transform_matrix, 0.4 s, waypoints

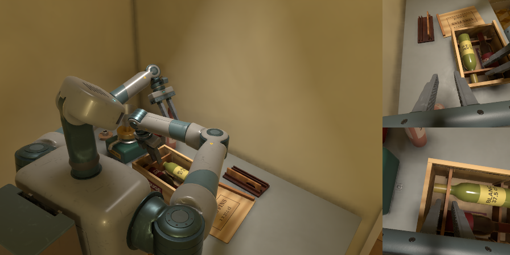R 582 198 96, 32 -6 -94, -20 -98 0, 25. L 742 208 217, -13 -56 -82, -98 22 0, 38. Base. Camera -282 -459 894, 76 42 -50, 50 -87 3
right matrix: 0.924 -0.203 0.323 0.582 -0.193 -0.979 -0.065 0.198 0.330 -0.003 -0.944 0.096; gripper: 0.025
left matrix: -0.176 -0.976 -0.128 0.742 -0.800 0.217 -0.560 0.208 0.574 0.004 -0.819 0.217; gripper: 0.038
base: 0.000 0.000 0.000

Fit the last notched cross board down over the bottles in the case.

right matrix: 0.939 -0.094 0.330 0.573 -0.089 -0.996 -0.030 0.173 0.331 -0.001 -0.944 0.149; gripper: 0.045
left matrix: -0.176 -0.976 -0.128 0.742 -0.800 0.217 -0.560 0.174 0.574 0.004 -0.819 0.207
